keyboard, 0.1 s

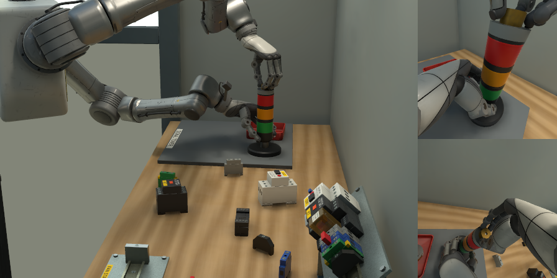R 169 428 1794, 0 100 0, 77 0 -64, 23, tips 15 30 134, 28 67 135, 7 71 136, -11 63 131. L 167 591 1794, 50 72 -49, -70 0 -71, 46, tips 13 -19 134, 27 -80 136, 8 -83 136, -11 -73 131. Base. Camera 656, 0 32 95, 100 1 0

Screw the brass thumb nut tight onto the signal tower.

R> z9 thumb -1 -5 1 index 0 6 1 middle 0 3 0 ring 0 6 0 L> z10 thumb -1 4 0 index -1 -4 0 middle -1 -3 0 ring 0 -6 0
